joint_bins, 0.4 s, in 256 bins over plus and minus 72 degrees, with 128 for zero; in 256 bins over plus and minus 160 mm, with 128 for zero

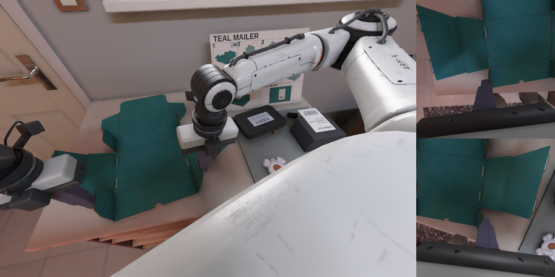R joints 96 47 -99 132 90 -79 96, 327 -139 928, 1 8 -100, -20 -98 -9, 0. L joints 96 47 -99 118 94 -80 59, 386 156 929, -2 -9 -100, -19 -98 9, 0. Torso joints 371. Base. Head -31 52. Camera 135 -39 1334, 53 -32 -78, -51 -86 0

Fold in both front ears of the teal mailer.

126 125 128 126 124 142 130 1 122 127 132 128 132 139 129 1 123 128 128 128 128 128
